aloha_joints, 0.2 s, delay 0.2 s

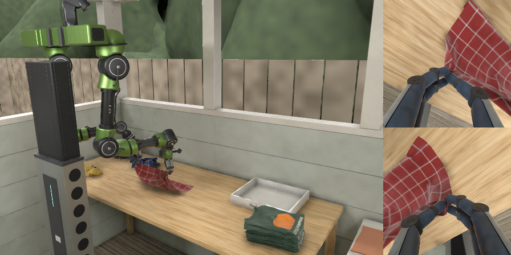R joints 21 -16 110 40 -82 99, 387 -259 967, 5 0 -100, -54 -84 -3, 0, tips 0 -10 146, 12 6 147, -12 6 147. L joints -28 -13 107 23 -58 139, 387 19 967, 6 1 -100, 47 -88 2, 0, tips 0 6 146, 12 -5 147, -12 -5 147. Torso joints 835. Base. Camera -890 -1408 1659, 77 59 -25, 60 -80 -2
[-0.496, -0.228, 1.862, 0.400, -1.017, 2.428, 0.00, 0.000, 0.006, 0.146, 0.012, -0.005, 0.147, -0.012, -0.005, 0.147, 0.362, -0.287, 1.912, 0.705, -1.439, 1.732, 0.00, 0.000, -0.010, 0.146, 0.012, 0.006, 0.147, -0.012, 0.006, 0.147, 0.835, 0.000, 0.000, 0.000]

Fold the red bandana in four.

[-0.445, -0.165, 1.931, 0.399, -1.125, 2.415, 0.00, 0.000, -0.006, 0.141, 0.012, 0.004, 0.144, -0.012, 0.002, 0.144, 0.334, -0.214, 1.978, 0.703, -1.499, 1.821, 0.00, 0.000, 0.000, 0.142, 0.012, -0.001, 0.144, -0.012, -0.002, 0.143, 0.835, 0.000, 0.000, 0.000]
